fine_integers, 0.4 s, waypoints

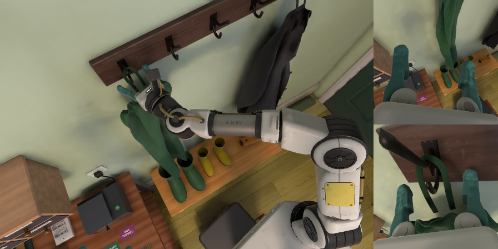R 694 -37 1581, 99 4 -12, 5 -100 3, 72. L 397 245 1600, 75 -49 -44, -65 -69 -33, 72. Camera 328 48 2100, 31 -19 -93, -65 -75 -7
69351,-3681,158053,-23443,-863,-20750,7186,39662,24462,159977,22890,-11876,15978,7200

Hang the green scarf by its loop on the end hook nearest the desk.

63888,-3822,159635,-24297,-943,-19814,7186,39636,24475,160002,22870,-11880,15984,7200
